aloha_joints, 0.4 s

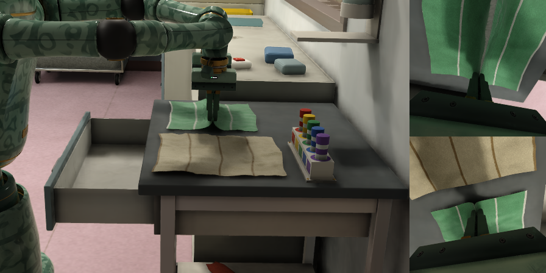R joints 111 12 -96 57 -117 104 103, 669 -93 817, 0 1 -100, -100 2 0, 2. L joints 113 15 -100 58 -114 103 -79, 673 119 817, 0 1 -100, -100 1 0, 2. Torso joints 152. Base. Camera 592 -1578 1258, 4 95 -32, 100 -3 3
[1.978, 0.253, -1.751, 1.020, -1.985, 1.790, -1.386, 0.02, 1.945, 0.208, -1.684, 0.999, -2.041, 1.820, 1.805, 0.02, 0.152, 0.000, 0.000, 0.000]

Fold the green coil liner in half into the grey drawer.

[2.138, 0.330, -1.737, 1.231, -1.953, 1.919, -1.319, 0.04, 2.099, 0.312, -1.664, 1.230, -2.010, 1.954, 1.859, 0.00, 0.152, 0.000, 0.000, 0.000]
